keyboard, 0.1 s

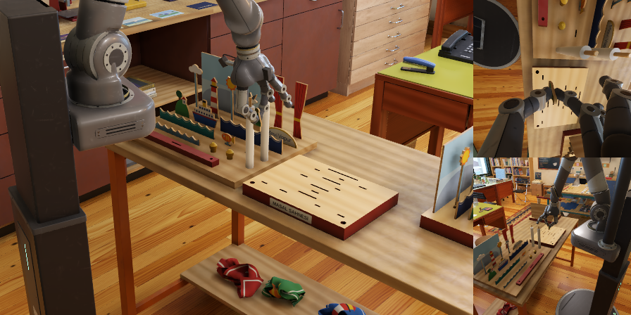R 55 688 1662, 13 98 14, 67 -19 72, 0, tips 0 -11 175, 30 96 176, 0 10 177, -30 97 176. Base. Camera 917, 0 44 90, 100 0 0

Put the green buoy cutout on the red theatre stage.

> d12 f16 s12
